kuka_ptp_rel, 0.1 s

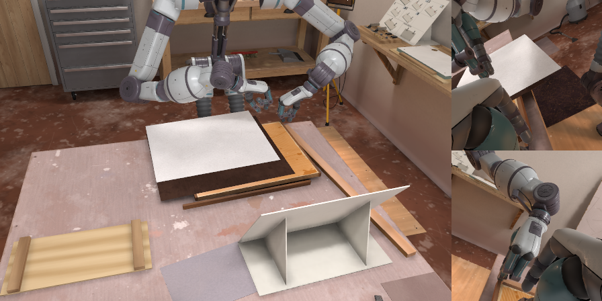R joints 29 30 -39 130 62 -67 -26, 390 80 891, -6 32 -95, 14 94 31, 2, tips 21 42 153, 24 74 155, 9 54 93. L joints 12 58 -22 127 79 -65 -50, 364 210 804, -7 -3 -100, -6 100 -3, 0, tips 21 -43 153, 25 -71 154, 9 -54 93. Torso joints 510. Base. Camera 1754 -424 1678, -79 20 -57, 24 97 2

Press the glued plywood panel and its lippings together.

R: GRIP(2.5)
L: PTP_REL {A1 -0.02, A2 0.02, A3 0.02, A4 -0.04, A5 0.06, A6 0.02, A7 -0.07}
L: GRIP(7.1)
L: SET_index({index_x -0.6, index_y -1.4, index_z 0.4})
